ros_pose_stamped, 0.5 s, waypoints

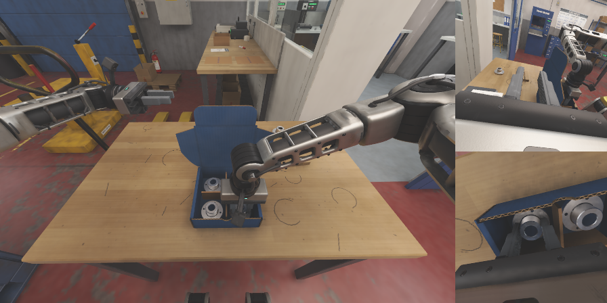R 321 -39 29, 0 0 -100, -1 100 0, 34. L 542 173 268, 0 -100 0, -100 0 0, 26. Base. Head 0 45. Camera 121 0 466, 71 0 -71, 0 -100 0
right_pose: {position: {x: 0.3211, y: -0.0387, z: 0.0288}, orientation: {x: 0.007, y: -1.000, z: -0.001, w: 0.001}}
right_gripper: {position: 0.0338}
left_pose: {position: {x: 0.5420, y: 0.1727, z: 0.2681}, orientation: {x: 0.501, y: -0.500, z: 0.501, w: 0.498}}
left_gripper: {position: 0.0259}
base: {forward: 0.0000, left: 0.0000, turn_left: 0.000}
head: {pan: 0.000, tilt: 0.784}

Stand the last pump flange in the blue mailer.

right_pose: {position: {x: 0.3212, y: -0.0386, z: 0.0381}, orientation: {x: 0.005, y: -1.000, z: 0.001, w: -0.001}}
right_gripper: {position: 0.0488}
left_pose: {position: {x: 0.5420, y: 0.1728, z: 0.2687}, orientation: {x: 0.501, y: -0.500, z: 0.501, w: 0.498}}
base: {forward: -0.0004, left: 0.0000, turn_left: 0.000}
head: {pan: 0.011, tilt: 0.778}
